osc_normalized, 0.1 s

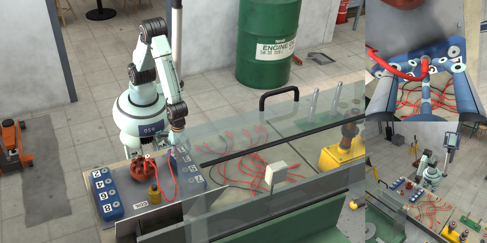R 394 27 101, 0 0 -100, -64 77 0, 27, tips 0 -21 147, 19 11 147, -19 11 147. Base. Camera 1617 -423 1280, -74 29 -60, 38 92 -3

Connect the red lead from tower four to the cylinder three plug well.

[0.003, 0.001, 0.000, 0.000, 0.000, 0.000, 0.75, 0.000, 0.012, 0.000, 0.000, 0.000, 0.000, 0.000, 0.000, 0.000, 0.000, 0.000, 0.000]
